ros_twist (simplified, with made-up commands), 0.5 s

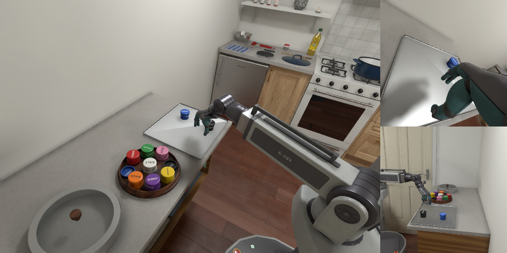R 510 -406 945, 0 0 -100, 58 -81 0, 64, tips 15 8 122, 24 87 123, 6 87 123, -8 31 78, -18 32 70. Camera 508 419 1565, 5 -80 -60, -99 -13 9

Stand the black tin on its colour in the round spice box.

twist: {linear: {x: -0.075, y: -0.198, z: -0.012}, angular: {x: 0.00, y: 0.01, z: 0.13}}
gripper: {position: 0.064}
thumb: {thumb_x: 0.000, thumb_y: 0.000, thumb_z: 0.000}
index: {index_x: 0.000, index_y: 0.000, index_z: 0.000}
middle: {middle_x: 0.000, middle_y: 0.000, middle_z: 0.000}
ring: {ring_x: 0.000, ring_y: 0.000, ring_z: 0.000}
little: {little_x: 0.000, little_y: 0.000, little_z: 0.000}
